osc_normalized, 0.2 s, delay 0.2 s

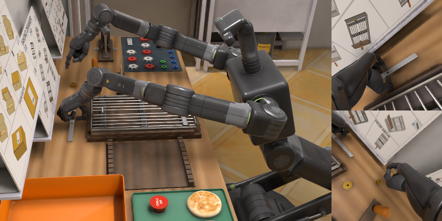R 755 -262 932, -1 -1 -100, 96 28 -1, 0, tips 32 78 94, 29 110 122, 5 40 64, -10 37 59, -22 37 55. L 778 23 833, 0 0 -100, -100 1 0, 13, tips 18 -27 106, 17 -67 108, 7 -43 74, -10 -40 66, -21 -40 59. Base. Camera 639 1454 1803, -12 -83 -54, -99 11 5

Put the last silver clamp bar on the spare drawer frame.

[0.000, 0.000, 0.000, 0.000, 0.000, 0.000, 1.00, 0.000, 0.000, 0.000, 0.000, 0.000, 0.000, 0.000, 0.000, 0.000, 0.000, 0.000, 0.000, 0.000, 0.000, 0.000, 0.011, 0.010, -0.056, 0.000, 0.000, 0.000, 0.72, 0.000, 0.000, 0.000, 0.000, 0.000, 0.000, 0.000, 0.000, 0.000, 0.000, 0.000, 0.000, 0.000, 0.000, 0.000, 0.000, 0.000, 0.000]
